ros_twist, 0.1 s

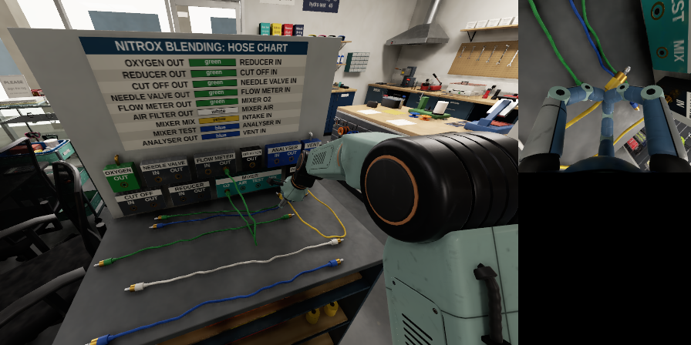R 586 -87 78, 47 5 -88, 54 -81 24, 1, tips 0 -8 133, 7 3 128, -5 9 135. Base. Head -17 32. Camera 69 183 562, 81 -25 -53, -30 -95 0

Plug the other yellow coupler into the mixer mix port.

twist: {linear: {x: 0.113, y: -0.005, z: -0.028}, angular: {x: -0.03, y: 0.07, z: -0.67}}
gripper: {position: 0.004}
thumb: {thumb_x: 0.000, thumb_y: 0.000, thumb_z: 0.000}
index: {index_x: 0.000, index_y: 0.000, index_z: 0.000}
middle: {middle_x: 0.000, middle_y: 0.000, middle_z: 0.000}
cmd_vel: {linear: {x: 0.000, y: 0.000}, angular: {z: 0.00}}
head: {pan: 0.00, tilt: 0.00}
